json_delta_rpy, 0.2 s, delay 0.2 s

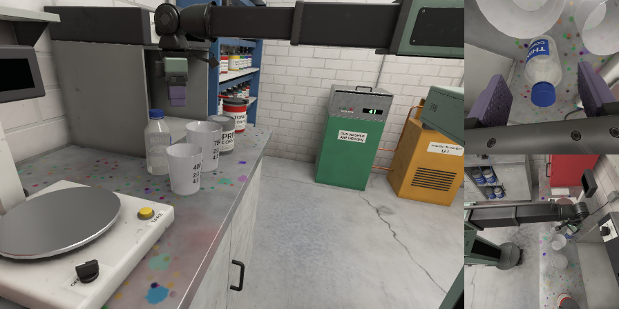R 772 27 214, -1 -1 -100, -56 83 0, 76. Base. Camera 441 618 343, 25 -88 -40, -95 -29 5

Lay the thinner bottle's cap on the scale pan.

{"arm": {"position": {"x": 10.5, "y": 5.2, "z": -0.3}, "rotation": {"roll": 0.5, "pitch": -0.2, "yaw": -4.3}}}
